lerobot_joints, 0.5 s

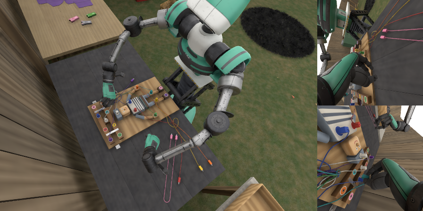R joints 68 39 -75 85 81 -34 -69, 624 -70 95, 65 3 -76, -3 100 1, 1, tips 23 36 125, 21 59 127, 5 45 116, -9 33 67, -20 34 60. L joints 81 40 -92 50 128 -97 -159, 520 256 66, 17 -41 -90, 92 39 0, 9, tips 21 -30 124, 21 -63 125, 5 -44 116, -9 -33 67, -20 -34 60. Torso joints 281. Base. Camera 671 409 928, -34 -33 -88, -83 55 12
{"right_j1.pos": 67.9, "right_j2.pos": 39.4, "right_j3.pos": -74.5, "right_j4.pos": 85.1, "right_j5.pos": 80.8, "right_j6.pos": -33.6, "right_j7.pos": -68.5, "right_grip.pos": 1, "right_thumb_x.pos": 22.8, "right_thumb_y.pos": 35.6, "right_thumb_z.pos": 125.1, "right_index_x.pos": 21.3, "right_index_y.pos": 59.2, "right_index_z.pos": 126.6, "right_middle_x.pos": 5.0, "right_middle_y.pos": 44.5, "right_middle_z.pos": 115.8, "right_ring_x.pos": -9.1, "right_ring_y.pos": 32.6, "right_ring_z.pos": 66.9, "right_little_x.pos": -19.7, "right_little_y.pos": 34.1, "right_little_z.pos": 60.1, "left_j1.pos": 81.5, "left_j2.pos": 40.2, "left_j3.pos": -92.0, "left_j4.pos": 49.5, "left_j5.pos": 127.8, "left_j6.pos": -97.2, "left_j7.pos": -159.1, "left_grip.pos": 9, "left_thumb_x.pos": 21.5, "left_thumb_y.pos": -30.0, "left_thumb_z.pos": 124.5, "left_index_x.pos": 21.0, "left_index_y.pos": -63.4, "left_index_z.pos": 125.0, "left_middle_x.pos": 4.5, "left_middle_y.pos": -44.3, "left_middle_z.pos": 115.9, "left_ring_x.pos": -8.9, "left_ring_y.pos": -32.9, "left_ring_z.pos": 66.8, "left_little_x.pos": -19.7, "left_little_y.pos": -34.5, "left_little_z.pos": 60.2, "t1.pos": 281.2, "forward.pos": 0.0, "left.pos": 0.0, "turn_left.pos": 0.0}

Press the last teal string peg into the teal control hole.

{"right_j1.pos": 62.3, "right_j2.pos": 35.2, "right_j3.pos": -69.9, "right_j4.pos": 76.8, "right_j5.pos": 97.2, "right_j6.pos": -34.1, "right_j7.pos": -99.3, "right_grip.pos": 0, "right_thumb_x.pos": 23.4, "right_thumb_y.pos": 43.1, "right_thumb_z.pos": 123.1, "right_index_x.pos": 20.7, "right_index_y.pos": 51.4, "right_index_z.pos": 124.3, "right_middle_x.pos": 5.0, "right_middle_y.pos": 45.0, "right_middle_z.pos": 116.5, "right_ring_x.pos": -9.4, "right_ring_y.pos": 32.5, "right_ring_z.pos": 66.8, "right_little_x.pos": -19.1, "right_little_y.pos": 34.2, "right_little_z.pos": 60.2, "left_j1.pos": 81.5, "left_j2.pos": 40.3, "left_j3.pos": -92.0, "left_j4.pos": 49.6, "left_j5.pos": 127.8, "left_j6.pos": -97.1, "left_j7.pos": -159.1, "left_grip.pos": 10, "left_thumb_x.pos": 21.8, "left_thumb_y.pos": -29.6, "left_thumb_z.pos": 124.4, "left_index_x.pos": 21.0, "left_index_y.pos": -63.5, "left_index_z.pos": 125.0, "left_middle_x.pos": 4.5, "left_middle_y.pos": -44.4, "left_middle_z.pos": 115.9, "left_ring_x.pos": -8.8, "left_ring_y.pos": -32.9, "left_ring_z.pos": 67.5, "left_little_x.pos": -19.1, "left_little_y.pos": -34.5, "left_little_z.pos": 60.2, "t1.pos": 281.2, "forward.pos": 0.0, "left.pos": 0.0, "turn_left.pos": 0.0}
